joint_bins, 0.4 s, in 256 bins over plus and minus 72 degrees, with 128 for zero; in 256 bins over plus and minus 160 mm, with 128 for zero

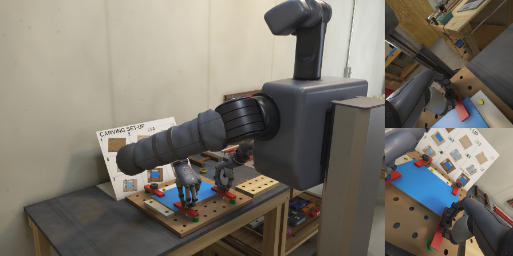R joints 24 22 -60 122 1 -92 57, 416 -27 53, 0 1 -100, 99 13 0, 25, tips 16 26 124, 24 66 126, 5 65 125, -10 43 56, -22 42 51. L joints 60 36 -81 93 97 -104 -122, 391 174 53, -1 0 -100, 100 -1 -1, 25, tips 15 -27 124, 23 -66 125, 6 -67 125, -10 -43 56, -22 -42 51. Torso joints 790. Base. Camera -507 762 628, 79 -55 -26, -57 -82 0

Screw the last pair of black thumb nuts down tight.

127 127 128 128 127 127 130 28 127 117 131 129 136 130 128 132 129 128 128 128 128 128 128 130 128 125 129 129 130 127 28 129 140 132 129 124 129 128 123 130 128 128 128 128 128 128 127 128 128 128
